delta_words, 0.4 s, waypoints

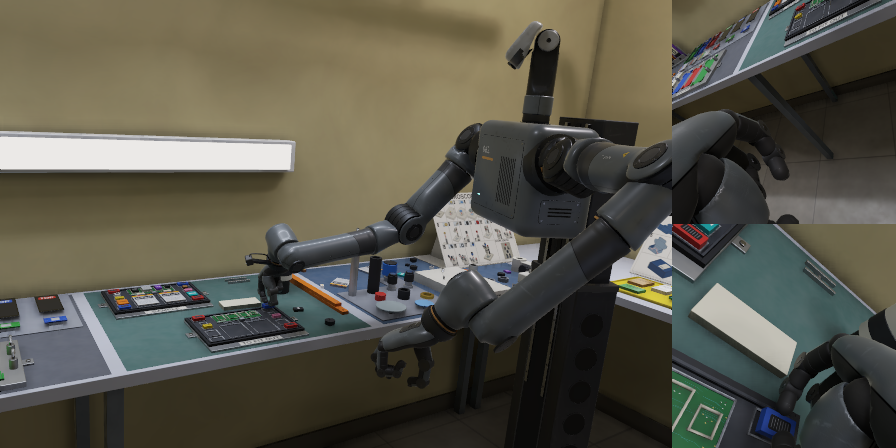R -140 564 1497, 12 99 -7, -35 11 93, 5, tips 17 30 108, 25 58 110, 6 45 64, -14 43 56. L 151 489 948, -1 100 0, 93 1 -38, 16, tips 17 -24 108, 26 -69 109, 6 -44 75, -13 -40 66. Base. Camera 588, 2 21 98, 100 -8 0

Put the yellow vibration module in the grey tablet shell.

R left 1 down 6 tipaway 0 close 5t501508497i499492495m500500500r500500500 L right 0t500501500i500499499m500500500r500500500 B500500500
